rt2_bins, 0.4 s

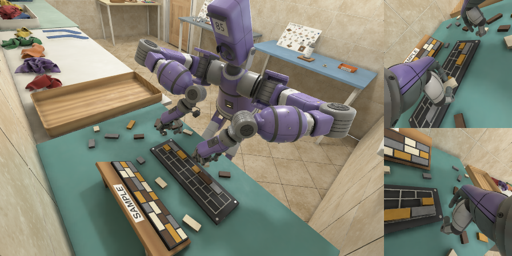R 462 -95 43, -3 5 -100, 60 -80 -6, 15, tips 17 26 107, 17 68 107, 6 43 74, -10 40 66. L 511 113 55, -4 5 -100, -64 77 6, 9, tips 18 -30 107, 18 -62 108, 6 -45 63, -10 -43 56. Base. Camera 954 277 605, -67 -37 -64, -55 83 10

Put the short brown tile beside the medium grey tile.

0 109 119 128 125 126 69 214 128 128 128 128 128 128 128 128 128 128 128 128 151 135 128 130 131 187 255 128 128 128 128 128 128 128 128 128 128 128 128 128 128 128
